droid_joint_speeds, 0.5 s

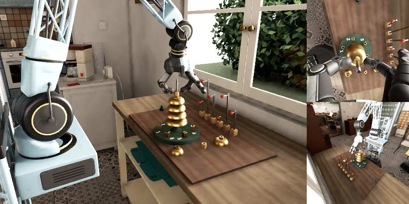R joints -11 12 -4 120 20 41 10, 609 128 220, 13 22 -97, 95 -30 6, 31, tips 0 -29 157, 30 115 164, 0 25 160, -30 114 166. Torso joints 421. Base. Camera 41 -703 529, 45 83 -33, 88 -48 -2

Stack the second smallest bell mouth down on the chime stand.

[0.05, -0.04, -0.02, -0.01, 0.00, 0.07, -0.06, 0.85, 0.000, 0.008, -0.001, 0.000, 0.007, -0.007, 0.000, -0.011, -0.002, 0.000, 0.011, -0.010, 0.000, 0.000, 0.000, 0.000]
